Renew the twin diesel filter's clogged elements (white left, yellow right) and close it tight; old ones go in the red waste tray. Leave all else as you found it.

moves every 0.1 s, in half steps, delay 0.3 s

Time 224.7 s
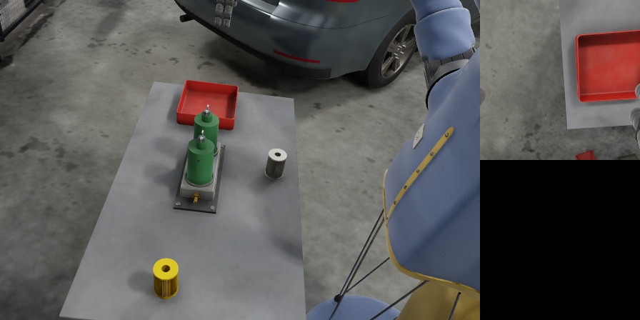C540 R505653624500600499481499402152t500408677i515590678m485590678e614547607

R501496497
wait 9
B499502504
B496507513
B492514526
B487521539
B484527551
B481532560
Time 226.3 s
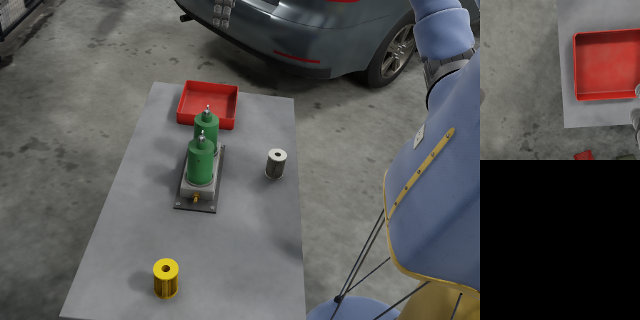C540 R503653621500600499482499402152t500408677i515590678m485590678e611547605

B478536567
R504498499 B476538572
B475538575
B475539575
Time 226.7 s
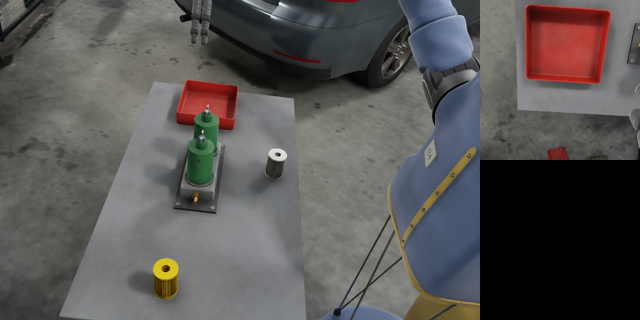C540 R482652583501600499497499400152t500408677i515590678m485590678e593547584

B477537571
B479535566
B481531558
B485526548
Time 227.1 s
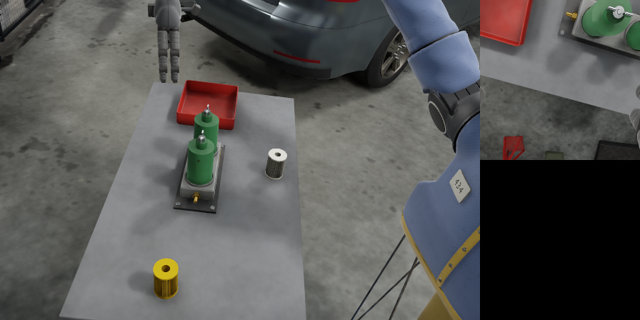C540 R464652523501600499519499402152t500408677i515590678m485590678e571547548

B489519536
B493512523
B497505510
hold
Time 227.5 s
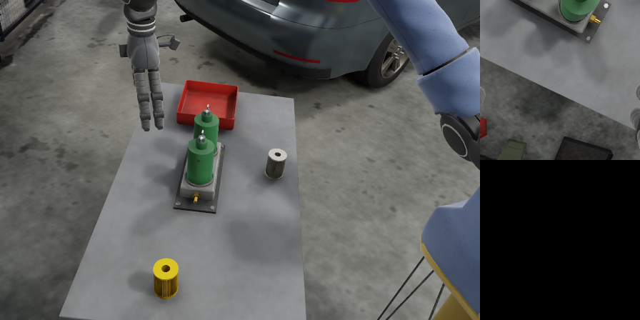C540 R458652473501600500536499407152t500408677i515590678m485590678e559547517

hold
hold
hold
hold
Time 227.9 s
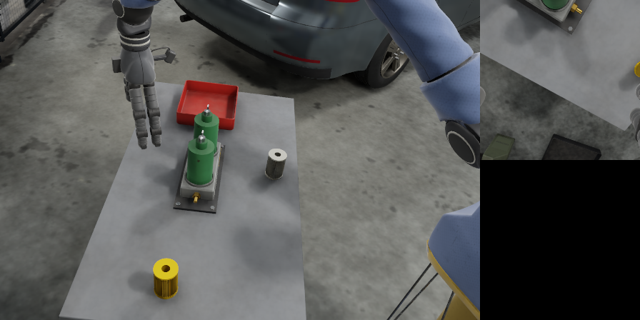C540 R458653461501600500540499408152t500408677i515590678m485590678e557547509

hold
hold
hold
hold
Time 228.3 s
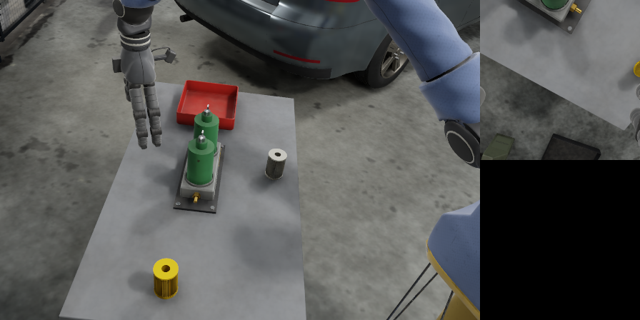C540 R458652461501600499540499408152t500408677i515590678m485590678e557547509

E498499
E482491
E452478
E418462
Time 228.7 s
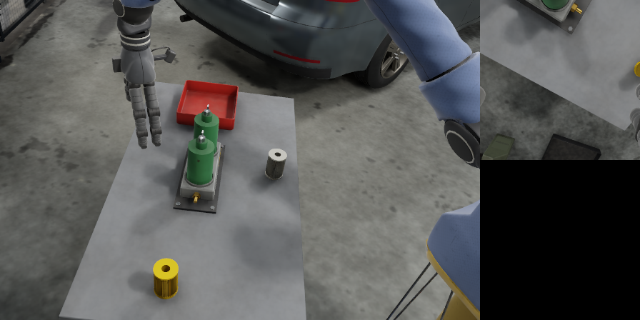C540 R458653461501600499540499408152t500408677i515590678m485590678e557547509

E391450
E380444
E388448
E413460
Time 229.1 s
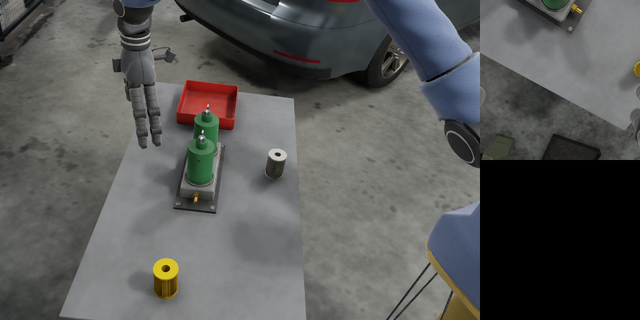C540 R458653461501600499540499408152t500408677i515590678m485590678e557547509

E449476
hold
hold
hold
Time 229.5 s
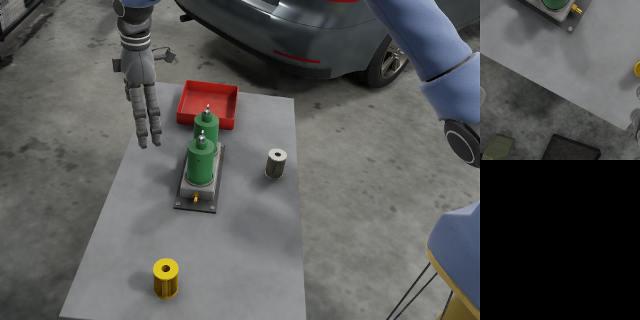C540 R458653461501600499540499408152t500408677i515590678m485590678e557547509

hold
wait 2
R512500503501490502500t500506500i500494500m500494500
R523504507501480502500t500512500i500488500m500488500
R533506513501474502500t500511500i500489500m500489500
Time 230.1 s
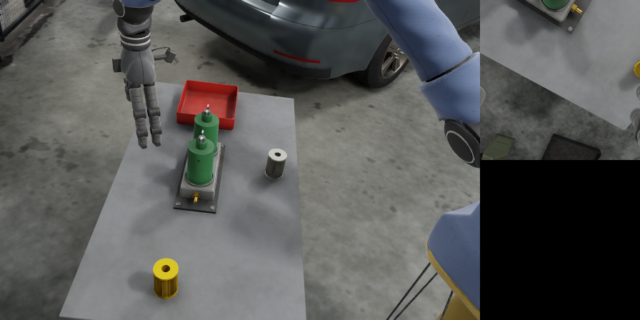C540 R458653461501600499540499408152t500408677i515590678m485590678e557547509

R541508516501468502500t500510499i500490499m500490499
R546512518500464500500t500507499i500489499m500489499
R549512519500464500500t500506500i500489500m500489500
R550514521500464500500t500506500i500488500m500488500
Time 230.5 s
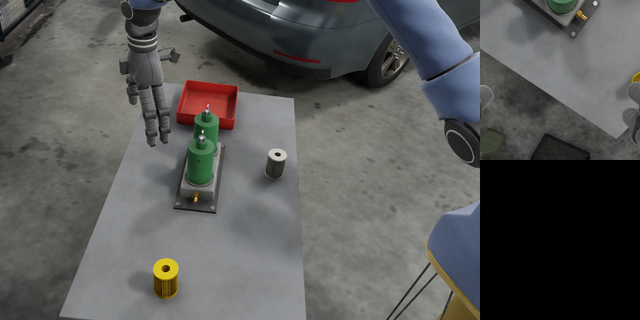C540 R462654463500600500551500414138t500419677i515579679m485579679e560547513

R550512521500464500500t500507500i500487500m500487500
R550514521501466497500t500508500i500488500m500488500
R550514521502466499500t500508500i500488500m500488500
R550514521502464499500t500508500i500489500m500489500
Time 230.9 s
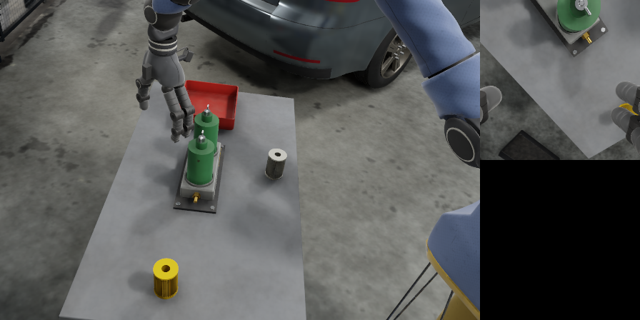C540 R472658468499600500573500431118t500427677i515567678m485567678e567547522

R552512522499464498500t500509500i500495500m500495500
R550512521500464500500t500509500i500496500m500496500
R550514521502464499500t500510500e525518535
R545512516502464499500t500498500i500499500m500499500e520516528
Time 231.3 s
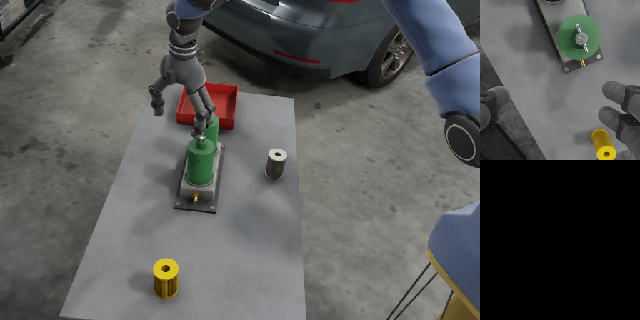C540 R482661473499600500588500453093t500436677i515552678m485552678e574548529

R538510515502466499500t500504500i500494500m500494500
R530506512502472499500t500503500i500499500m500499500
R523504507499478498500
R512500503499488498500t500501500i500501500m500501500
